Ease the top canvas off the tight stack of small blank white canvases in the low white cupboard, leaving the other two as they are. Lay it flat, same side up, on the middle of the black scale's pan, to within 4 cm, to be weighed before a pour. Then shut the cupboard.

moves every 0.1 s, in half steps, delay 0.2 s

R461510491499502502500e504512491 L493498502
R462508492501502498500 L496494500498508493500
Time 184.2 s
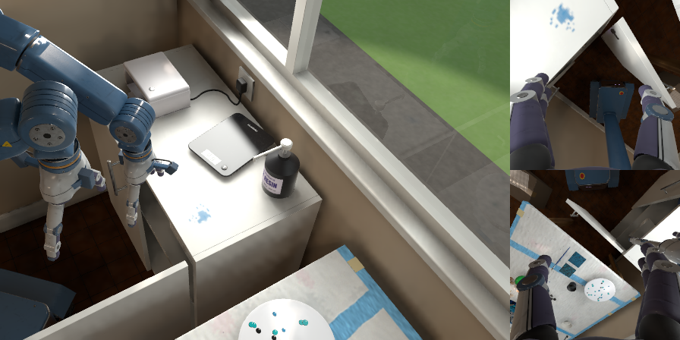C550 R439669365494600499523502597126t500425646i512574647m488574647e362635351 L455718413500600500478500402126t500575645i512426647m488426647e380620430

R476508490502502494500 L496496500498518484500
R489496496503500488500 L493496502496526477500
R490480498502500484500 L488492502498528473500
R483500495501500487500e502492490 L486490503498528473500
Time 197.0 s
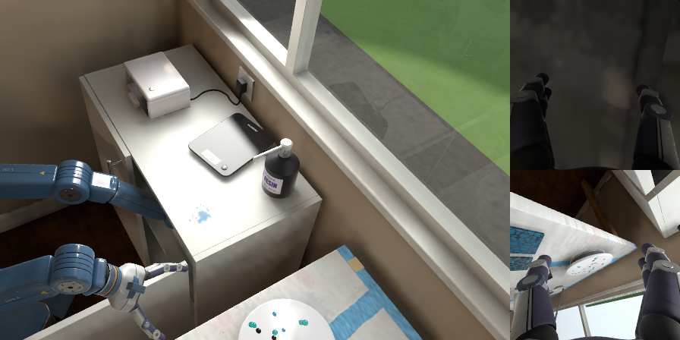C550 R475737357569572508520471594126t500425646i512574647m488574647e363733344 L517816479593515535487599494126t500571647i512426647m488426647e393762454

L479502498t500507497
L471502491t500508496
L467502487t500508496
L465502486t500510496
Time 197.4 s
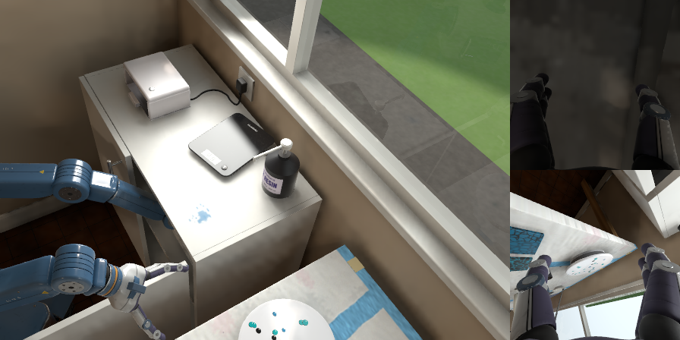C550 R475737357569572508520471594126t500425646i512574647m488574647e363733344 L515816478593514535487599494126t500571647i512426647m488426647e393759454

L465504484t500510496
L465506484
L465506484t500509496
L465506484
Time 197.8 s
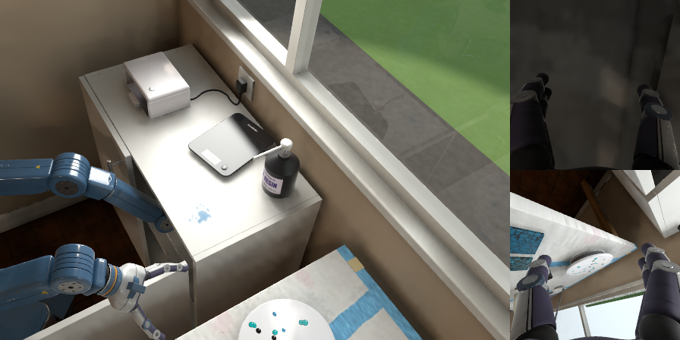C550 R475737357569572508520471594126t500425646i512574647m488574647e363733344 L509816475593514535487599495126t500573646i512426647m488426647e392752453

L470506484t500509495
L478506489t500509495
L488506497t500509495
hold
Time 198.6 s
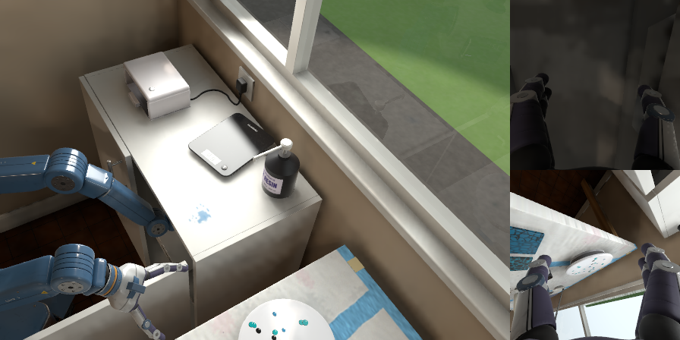C550 R475737357569572508520471594126t500425646i512574647m488574647e363733344 L504816471593514535487599495126t500573646i512427647m488427647e392748452

L478476491499500504500t500463505i500527505m500527505
L464486482499498504500t500465501i500527503m500527503
L453496473498494506500t500512496i500492496m500492496
L446504468498494506500t500517495i500492495m500492495
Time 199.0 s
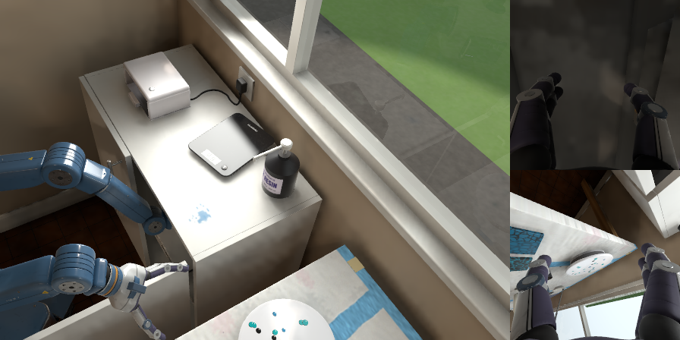C550 R475737357569572508520471594126t500425646i512574647m488574647e363733344 L500812469592517535485599494072t500541651i512452652m488452652e390741452

L442506466498494506500t500517497i500485496m500485496
L442506466497492507500t500494499i500504499m500504499
L445506465497492507500t500496499i500501499m500501499
L443508465495494507500t500494499i500508499m500508499
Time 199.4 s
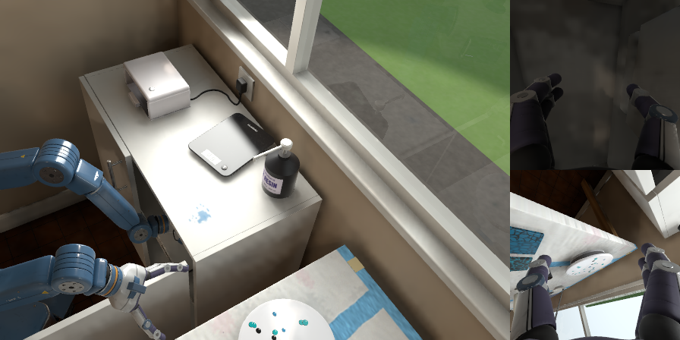C550 R476737357568572508520471594126t500425646i512574647m488574647e363733344 L489814462590522539480598491096t500555647i512442648m488442648e388733447

L444506467496494505500t500499498i500507498m500507498
L442508466497492507500t500493499i500509499m500509499
L442506466497492507500i500510500m500510500
L441508464497494507500t500493500i500510500m500510500
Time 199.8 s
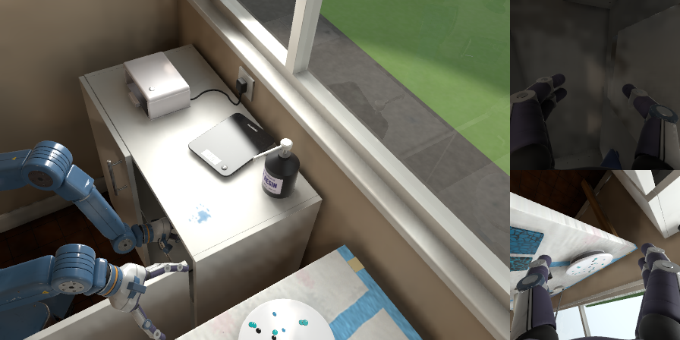C550 R476737357568572508520471594126t500425646i512574647m488574647e363733344 L477816454586527542476596487080t500549646i512452646m488452646e386728439

L443506465498494506500t500494500i500505500m500505500
L443508465497494507500t500494500i500510500m500510500
L444508467497494507500t500492500i500505500m500505500
L444508467495492507500t500489500i500511500m500511500
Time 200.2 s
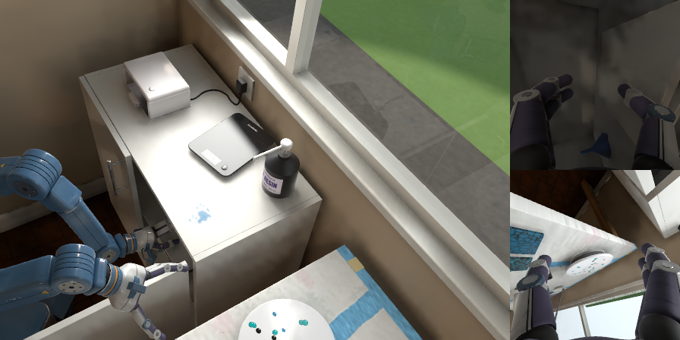C550 R476737357568572508520471594126t500425646i512574647m488574647e363733344 L465818446583532545472595484064t500541646i512461647m488461647e382724427

L448510469495492507500t500488500i500506500m500506500
L453514471498494506500t500493500i500505500m500505500
L464522477498496506500t500495500i500505500m500505500
L475532486497498507500t500497500i500505500m500505500
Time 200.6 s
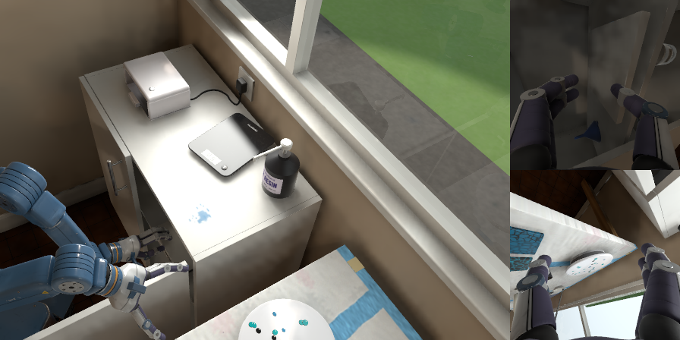C550 R475737357568572508520471594126t500425646i512574647m488574647e363733344 L454821440579537548469593480043t500529646i512469647m488469647e376722415

L489540496495498507500t500496499i500503499m500503499
L498544499495500507500t500486496i500510498m500510498
L501548503496500505500t500494498i500505499m500505499
L501544503496500505500t500490497i500509498m500509498
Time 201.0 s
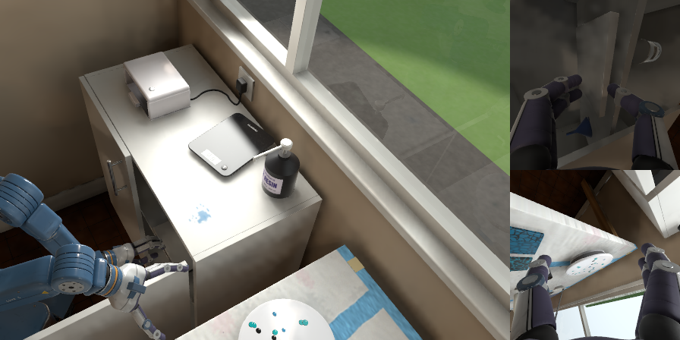C550 R476737357568572508520471594126t500425646i512574647m488574647e363733344 L451830438577543548464590477032t500524645i512475646m488475646e378727412

L499526502t500507502i500497501m500497501
hold
hold
hold
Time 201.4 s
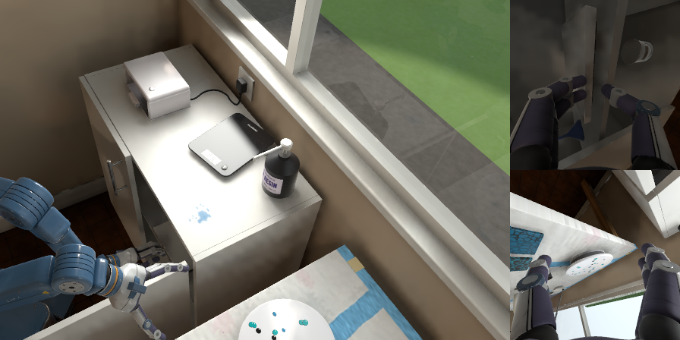C550 R476737357568572508520471594126t500425646i512574647m488574647e363733344 L452836438576545548462589475028t500522644i512478646m488478646e381732414

hold
hold
L500498500
hold
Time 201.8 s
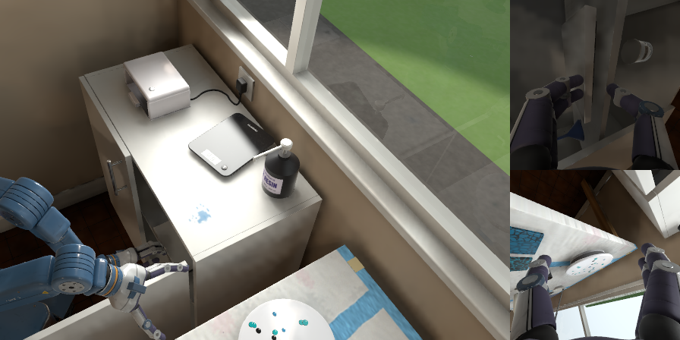C550 R476737357568572508520471594126t500425646i512574647m488574647e363733344 L452836438576545547462589475033t500526645i512475646m488475646e381731414

hold
hold
L516498513
L535498525
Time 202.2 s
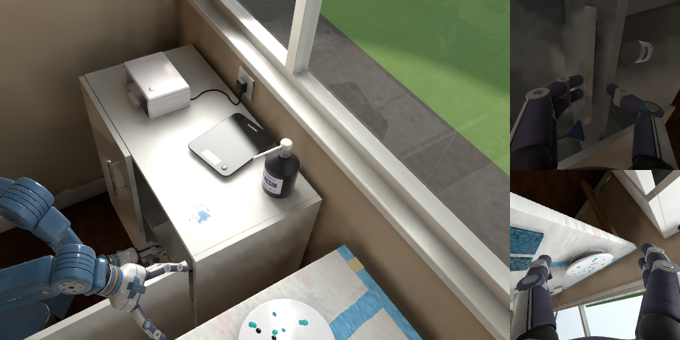C550 R476737357568572508520471594126t500425646i512574647m488574647e363733344 L452836438576545547462589475033t500526645i512475646m488475646e381731414

L544498530
L541496531
L533494526504500495500t500495499i500504499m500504499
L521492519509500488500t500496500i500504500m500504500
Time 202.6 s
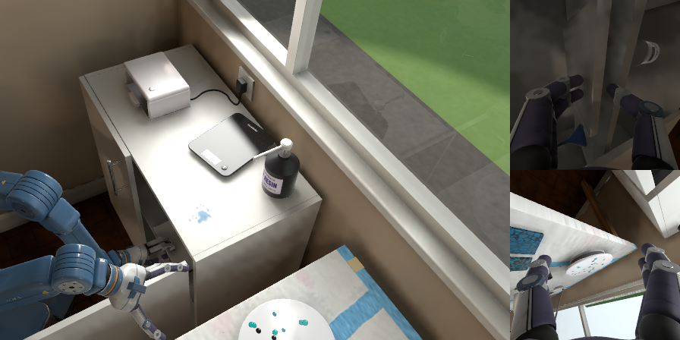C550 R476737357568572508520471594126t500425646i512574647m488574647e363733344 L461836444575545548462589475033t500526645i512475646m488475646e385733423

L506488507513500479500t500496500i500504500m500504500
L496484499515500474500t500499501i500509501m500509501
L491482494518500471500t500497500i500501500m500501500
L490484494518500471500t500489496i500506497m500506497
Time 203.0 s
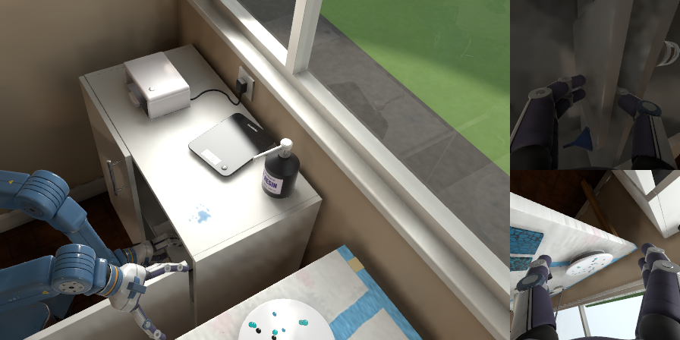C550 R476737357568572508520471594126t500425646i512574647m488574647e363733344 L464834446580531551474595483026t500523645i512480647m488480647e387738423

L491490496511500483500t500480491i500511494m500511494
Lt500477488i500515493m500515493
L497496501501500498500t500483491
Lt500482492i500515495m500515495
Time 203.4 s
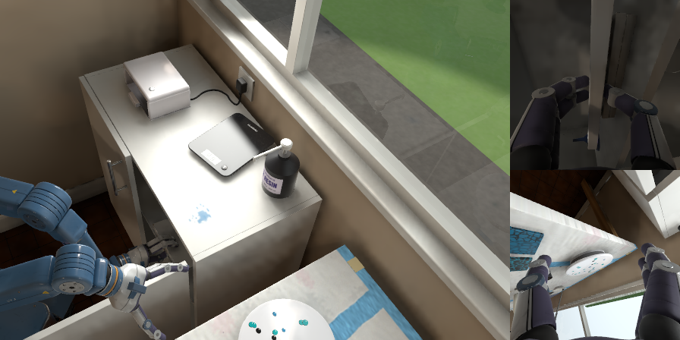C550 R476737357568572508520471594126t500425646i512574647m488574647e363733344 L463831445583516553487599491011t500514642i512485644m488485644e387744420

hold
hold
Lt500481491i500515494m500515494
hold
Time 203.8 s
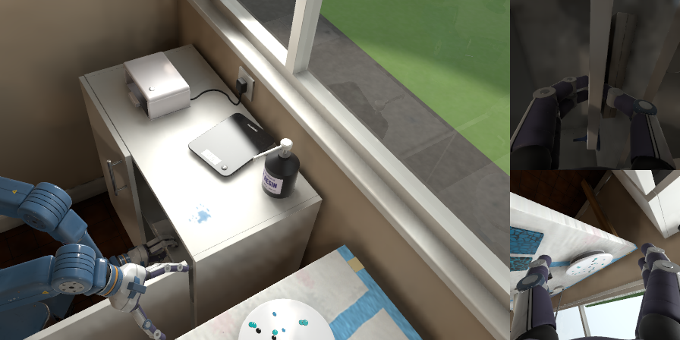C550 R476737357568572508520471594126t500425646i512574647m488574647e363733344 L463831445584515553487599491010t500514643i512486644m488486644e387744420

hold
L480486492501506496500
L461476485505510493500
L452474481506512491500
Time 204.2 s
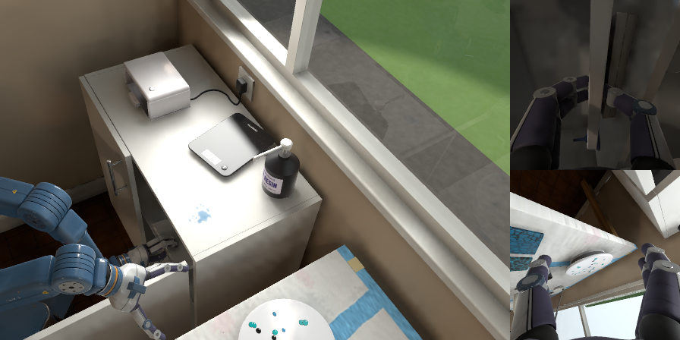C550 R476737357568572508520471594126t500425646i512574647m488574647e363733344 L461831444584514552488599492010t500513643i512486644m488486644e387743420

L450478480504514491500i500516493m500516493
L450484480502522494500
L446490479500530500500
L444496478499534502500
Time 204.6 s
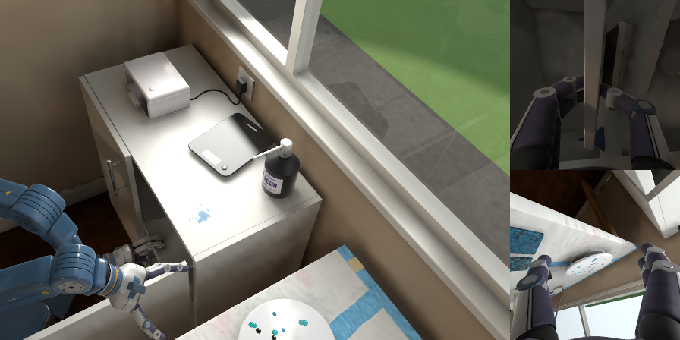C550 R476737357568572508520471594126t500425646i512574647m488574647e363733344 L451826440591509541492600496010t500513642i512485645m488485645e385740416

L444498478502534501500
L444498478502534501500
L443498480500534500500
L443500480500534500500
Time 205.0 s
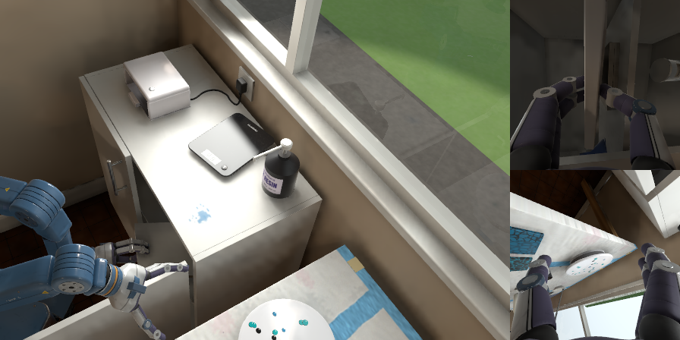C550 R476737357568572508520471594126t500425646i512574647m488574647e363733344 L439826434598511517489599498010t500512642i512485645m488485645e386739419

L442500479500536500500
L440500476500536500500t500483492i500518492m500518492
L442502477500534500500
L439504476501534503500
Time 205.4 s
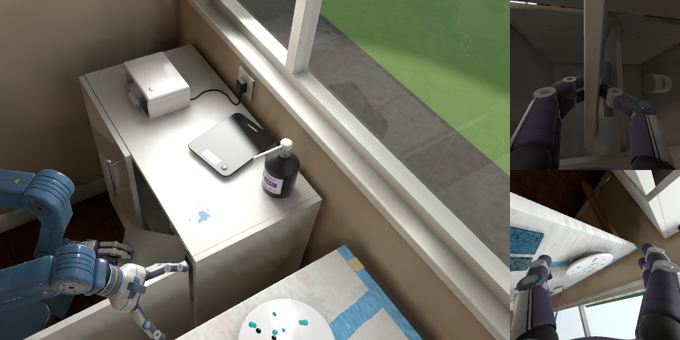C550 R476737357568572508520471594126t500425646i512574647m488574647e363733344 L427826429599512492488599501010t500513642i512485645m488485645e389741431

L439504476501534503500
L437504475501534503500
L439504476502532501500
L461502485500520500500
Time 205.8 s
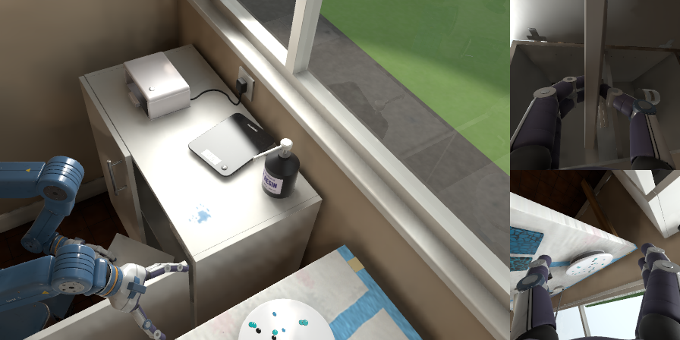C550 R476737357568572508520471594126t500425646i512574647m488574647e363733344 L414827423594515468486599505010t500513642i512486645m488486645e392745447

hold
hold
L499500504501502498500
hold
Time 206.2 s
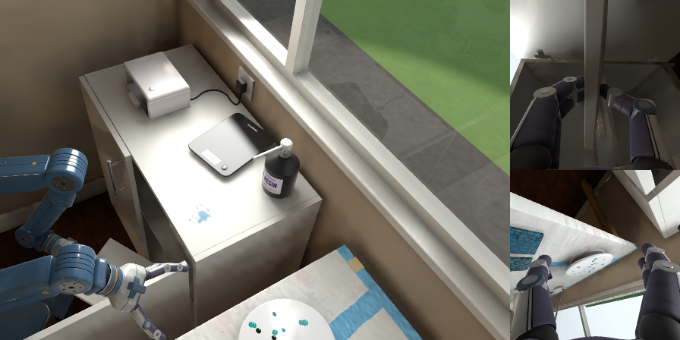C550 R476737357568572508520471594126t500425646i512574647m488574647e363733344 L410828420591515461486599506010t500513642i512486645m488486645e392748452

L497498501
hold
hold
R479502498e501492496 L497494501
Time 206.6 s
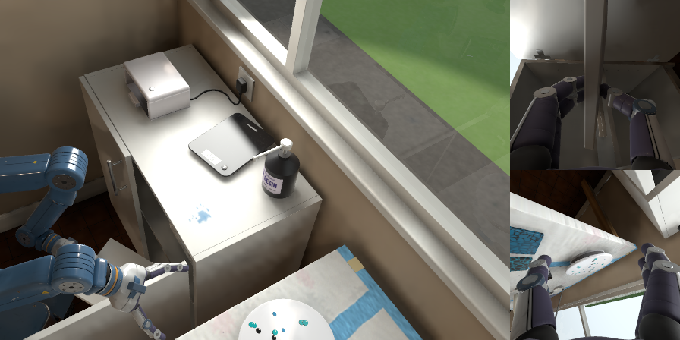C550 R476737357568572508520471594126t500425646i512574647m488574647e363733344 L410828420590515460486599506010t500513642i512486645m488486645e392748453

R479496498e499486497 L497488501e501490487
R479488498e499480497 L497482501e501482487
R479482498e500474496 L497474503e502476490
R481476499e500466496 L497468503t500483493e502468490
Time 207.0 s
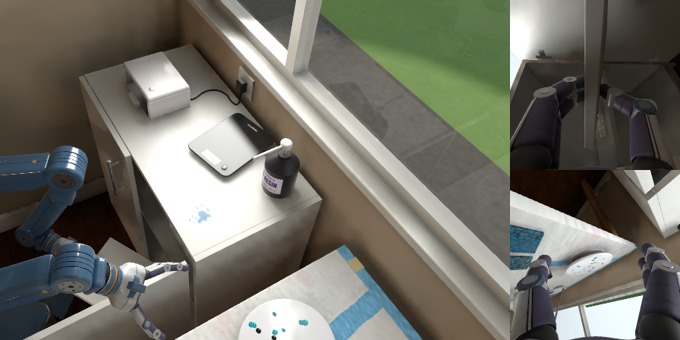C550 R475735357568572508520471594126t500425646i512574647m488574647e362730344 L410826420590515460486599506010t500513642i512486645m488486645e392746453

R479470498e499460497 L497462501e503464488
R478462500e492440499 L497456501e499456491
R478456500e487428499 L497450503e499448497
R477454499500500500500e493438497 L497448503e500448496
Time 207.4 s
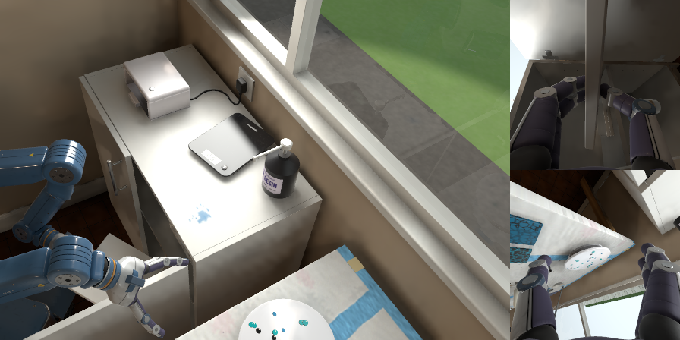C550 R476728357568573508520471594126t500425646i512574647m488574647e362721344 L410818420590515460486599506010t500513643i512486645m488486645e392738454

R475458497e501458496 L497450503e499450491
R478460496e505466493 L499452502e500452489
R477462497e506466496 L499454502e501452487
R477464499e507470494 L497456503e501454487
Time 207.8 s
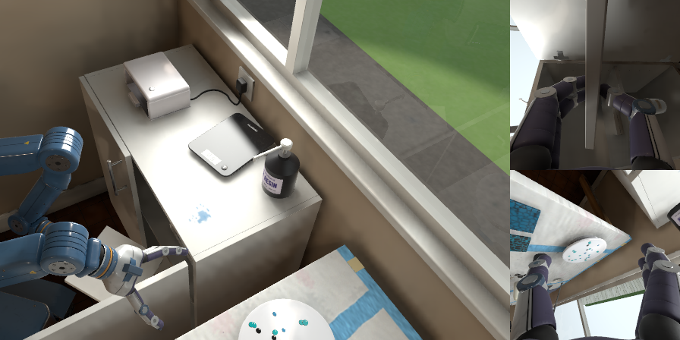C550 R476717357568572508520471594126t500425646i512574647m488574647e360707345 L410807420590515460486599506010t500513643i512486645m488486645e391727455

R477460499e506466496 L497452503e500452489
R475464499e506468496 L497452503e501452487
R475464499e507468494 L497454501e501452487
R475462499e507466494 L497452501e501452487
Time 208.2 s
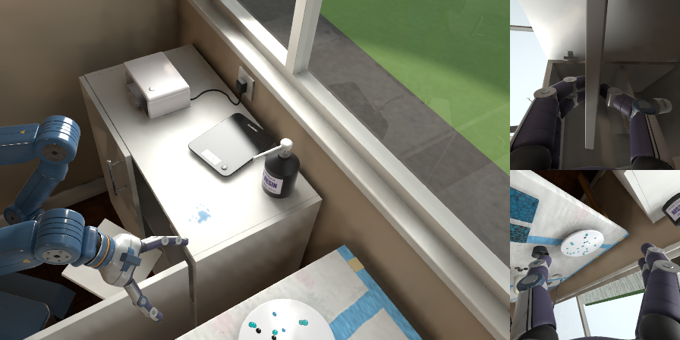C550 R476707357568573508520471594126t500425646i512574647m488574647e360698345 L410797420590515460486599506010t500513643i512486645m488486645e391717455

R474462496e505466493 L497454503e501452487
R473462498e505466493 L497452503e501452487
R473462498500500500500e504464495 L497452503e501450487
R473462498e504464495 L497452503e501450487
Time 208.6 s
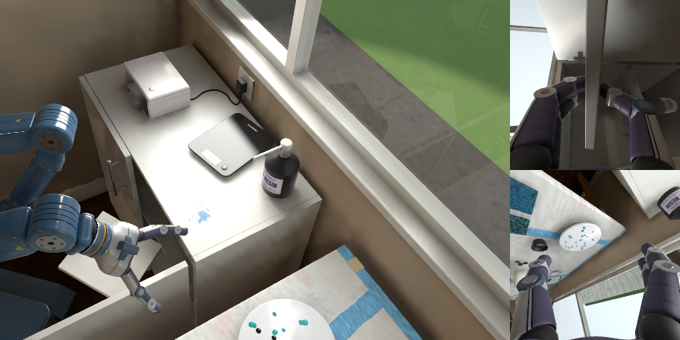C550 R476697357568573508520471594126t500425646i512574647m488574647e360687345 L410787420590515460486599506010t500513643i512486645m488486645e391707455

R473464498e507470494 L495456502e501454486
R473464498e507470494 L497454501e501452486
R474464496e507468494 L497452501e501448486
R473462498e505464493 L497450503e501448487
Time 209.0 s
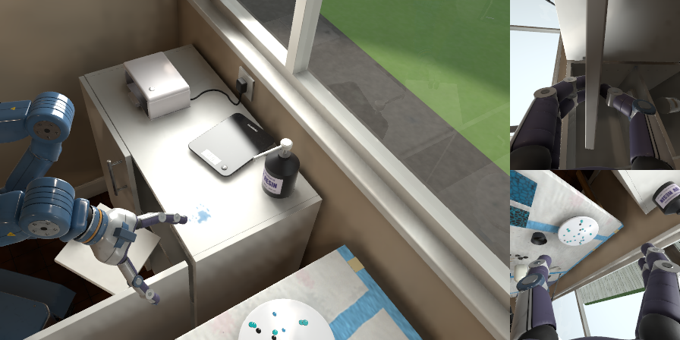C550 R476687357568573508520471594126t500425646i512574647m488574647e360678345 L410777420590515460486599506010t500513643i512486645m488486645e391698455

R471462497500500500500e505466493 L495452502e501448487
R470462499e507466494 L497452503e501448487
R471464497e507468494 L497454503e501450486
R471466497e507470494 L497454503e501450486
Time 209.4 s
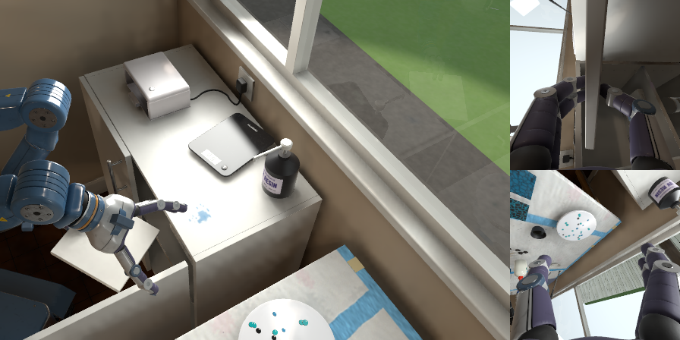C550 R476676357568573508520471594126t500425646i512574647m488574647e360667345 L410767420590515460486599506010t500513643i512486645m488486645e391688455

R471464497e505468493 L495452502e499448487
R471462497500500500500e504464495 L495452502e499446487
R471462497e505466493 L497454503t500484493i500518491m500519491e500448485
R468462498e507468494 L497452503e500448485
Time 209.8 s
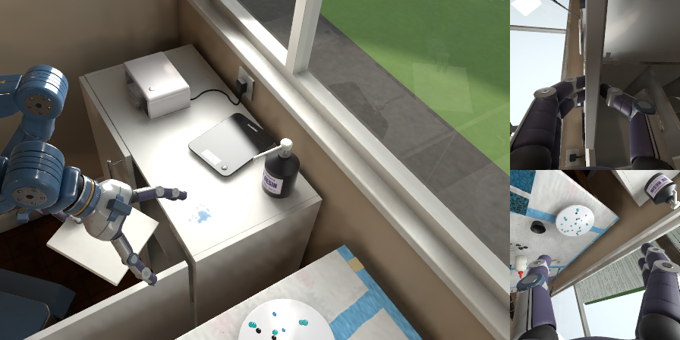C550 R476667357568573508520471594126t500425646i512574647m488574647e360657345 L410757420590515460486599506010t500513643i512486645m488486645e391678455

R469466496e507470494 L497454501e500448485
R471466497e507468494 L497454503e500448485
R471466497e507468494 L495454502e500450485
R468464498e505466493 L495452502e500448485
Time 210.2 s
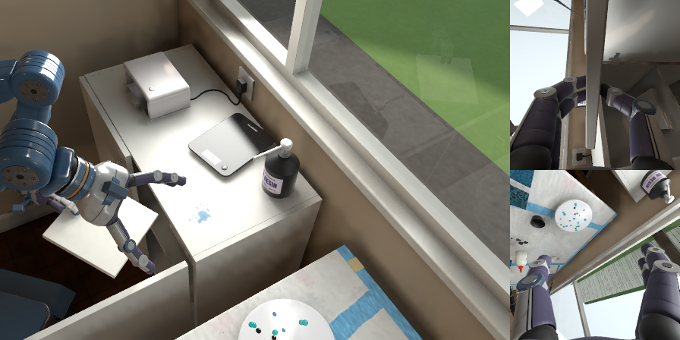C550 R476657357568573508520471594126t500425646i512574647m488574647e360648345 L410747420590515460486599506010t500513643i512486645m488486645e391668455

R467466498e507468494 L495454502e500450483
R467472498e511478494 L495460502e501454481
R468478498500500500500e514492491 L497468503e502460479
R469488496e514496493 L497476503e501470481
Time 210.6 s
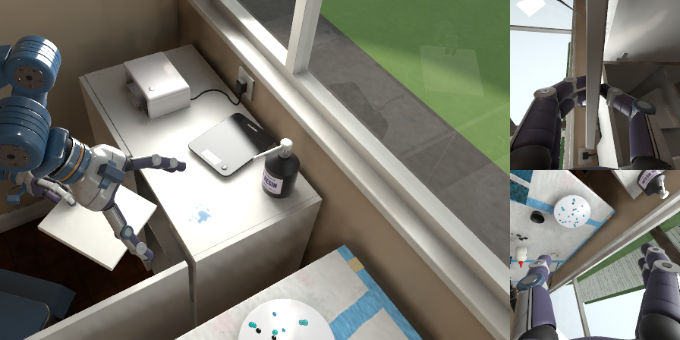C550 R476647357567573508520471594126t500425646i512574647m488574647e361639345 L410738420590515460486599506010t500513643i512486645m488486645e392659454

R471494497e505490493 L497482503e500476485
R468500498 L495488502
hold
R470488501
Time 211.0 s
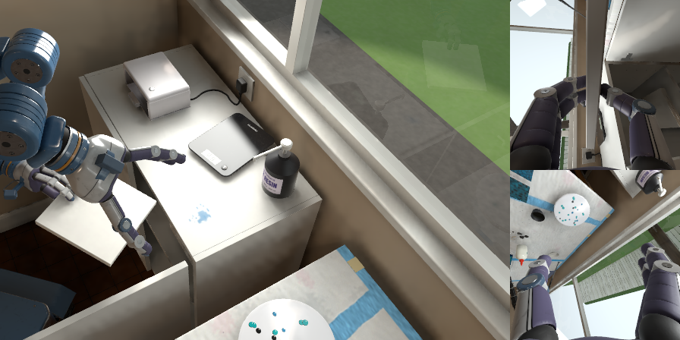C550 R476646357565575508521472593126t500425646i512574647m488574647e363640344 L410734420590515460486599506010t500513643i512486645m488486645e392655454

hold
hold
hold
L527494534500490500500
